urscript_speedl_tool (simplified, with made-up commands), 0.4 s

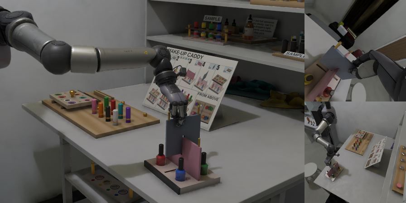R 83 393 1073, 2 100 0, 45 -1 -89, 1, tips 13 31 104, 19 44 106, 6 45 105, -9 36 47. Base. Camera 1327, 1 30 96, 100 -2 0

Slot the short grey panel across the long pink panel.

speedl(in_tool([0.002, -0.001, 0.027, 0.00, 0.00, 0.00]), a=5)
rq_move(255)
set_thumb([0.000, 0.000, 0.000])
set_index([0.000, 0.000, 0.000])
set_middle([0.000, 0.000, 0.000])
set_ring([0.000, 0.000, 0.000])
set_base([0.000, 0.000, 0.000])
